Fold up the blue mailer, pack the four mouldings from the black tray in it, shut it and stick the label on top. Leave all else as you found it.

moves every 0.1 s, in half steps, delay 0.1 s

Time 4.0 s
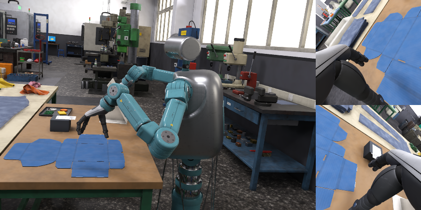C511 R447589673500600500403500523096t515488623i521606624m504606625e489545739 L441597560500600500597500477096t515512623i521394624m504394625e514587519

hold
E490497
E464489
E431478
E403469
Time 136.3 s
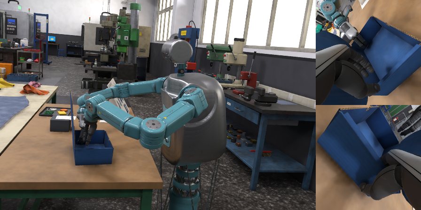C511 R410632636481598493532500405008t516539622i521562625m504562625e453573714 L431610578484599495530500405030t515476624i521431625m504431626e502578520

L515494596507500485500e458500539
L516502603507500483500e457502547
L514504600507500485500e458506549
L510502565506500491500
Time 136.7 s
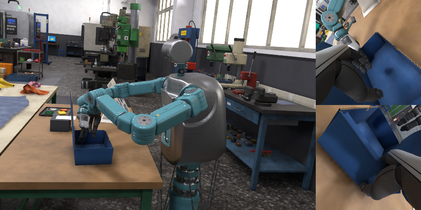C511 R410632636481598493532500405007t516539622i521562625m504562625e453573714 L434607598495600500530501405053t515487624i521419625m504419625e493578529

L505502525
hold
hold
L494504531504500501500
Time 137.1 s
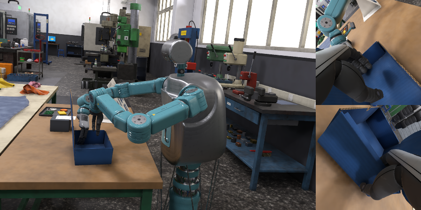C511 R410632636481598493532500405007t516539622i521562625m504562625e453573714 L436608606499600502530502405054t515487624i521419625m504419626e489579533

L488510563506502501500
L485514579506502501500
L486512577508500503500
L486512577508500503500
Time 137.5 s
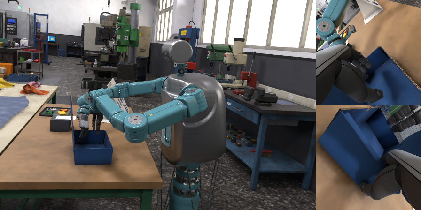C511 R410633636481598493532500405007t516539622i521562625m504562625e453573714 L434609617499600505529505404054t515487624i521419625m504419626e485581540

L489512571508500503500
L492508545
L497502516
hold
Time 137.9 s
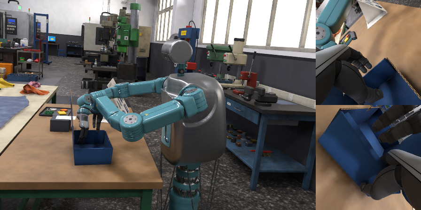C511 R410633636481598493532500405007t516539622i521562625m504562625e453573714 L431612631497599510529510405054t515487624i521419625m504419626e481583549

hold
Li500499500
Lt516494501i500489499m500496501
Lt542471493i502472495m500484502
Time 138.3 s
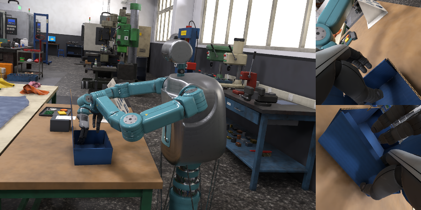C511 R410632636481598493532500405007t516539622i521562625m504562625e453573714 L431612631497599510529511405054t515487625i521418625m504419626e481583549

Rt503512496m500492497 Lt553448477i504453484m500457497
Lt536432460i505453475m501443484
Lt504435455i503471482m501453480
Lt485456469i501488490
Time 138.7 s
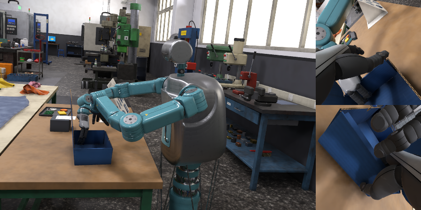C511 R410632636481598493532500405007t516540622i521562625m504561625e453573714 L431612631497599510529511405047t574428596i526367607m504367619e481583549

Lt483478484i501495494m500490491
Lt492496500i500518511m500502501
Lt499510511i497567515m500550519
Lt496523521i494594483m501597499
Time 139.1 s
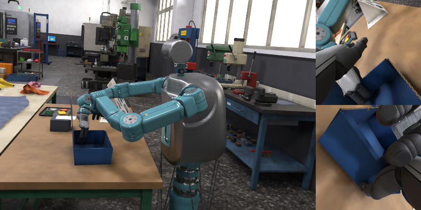C511 R410632636481598493532500405007t516540622i521562625m504561625e453573714 L431612631497599510529511405020t558398576i526371609m504355610e481583549

Lt483531522i495573451m501595457
Lt478526516i497531453m500556442
hold
Lt493507502i500500494m500501487
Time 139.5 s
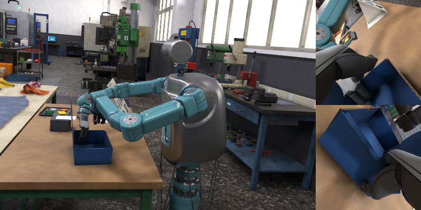C511 R410632636481598493532500405007t516540622i521562625m504561625e453573714 L431612631497599510529511405000t543426599i521458572m505459581e481583549

Lt497504501i500500495m500500493
L499504504t499503501m500499495
L494516521t499502500
L489528539
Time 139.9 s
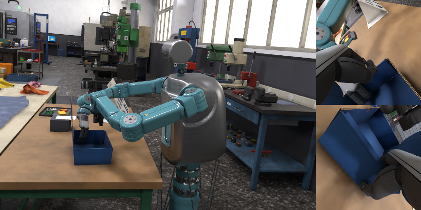C511 R410632636481598493532500405007t516540622i521562625m504561625e453573714 L431612632497599510529511405000t535435602i521458564m505460564e481583549

Rt502510497i500490497 L487534538
Rt502504499i500494498m500494497 L489536526500502500500
Ri500495499m500495498 L495534513
Rt502504499 L499534504
